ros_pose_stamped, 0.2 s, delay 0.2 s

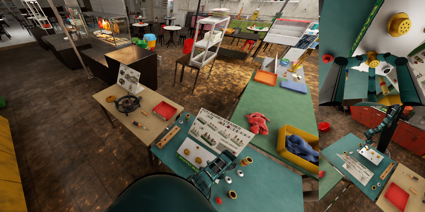R 324 -354 119, 23 -16 -96, 81 -51 28, 29, tips 0 -21 150, 20 12 152, -21 12 152. Base. Camera 111 4 971, 69 4 -72, 6 -100 0
pose: {position: {x: 0.3243, y: -0.3541, z: 0.1191}, orientation: {x: 0.867, y: 0.478, z: 0.063, w: 0.125}}
gripper: {position: 0.0295}
thumb: {thumb_x: 0.0000, thumb_y: -0.0213, thumb_z: 0.1505}
index: {index_x: 0.0201, index_y: 0.0116, index_z: 0.1517}
middle: {middle_x: -0.0213, middle_y: 0.0123, middle_z: 0.1516}
base: {forward: 0.0000, left: 0.0000, turn_left: 0.000}

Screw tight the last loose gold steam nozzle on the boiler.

pose: {position: {x: 0.3302, y: -0.3506, z: 0.1183}, orientation: {x: 0.990, y: 0.023, z: 0.002, w: 0.142}}
gripper: {position: 0.0138}
thumb: {thumb_x: 0.0000, thumb_y: -0.0168, thumb_z: 0.1488}
index: {index_x: 0.0094, index_y: 0.0058, index_z: 0.1469}
middle: {middle_x: -0.0101, middle_y: 0.0060, middle_z: 0.1464}
base: {forward: -0.0002, left: 0.0000, turn_left: 0.000}
